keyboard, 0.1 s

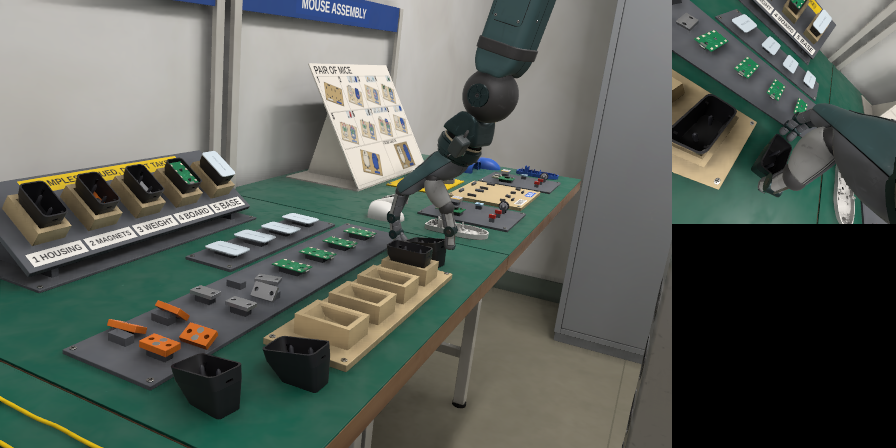R 157 277 916, 17 98 -12, -76 20 62, 71, tips 15 4 125, 24 90 126, 6 90 125. Base. Camera 310, 2 28 96, 100 -8 0

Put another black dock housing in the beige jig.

> x4 thumb 0 3 0 index 0 -4 0 middle 0 -5 0
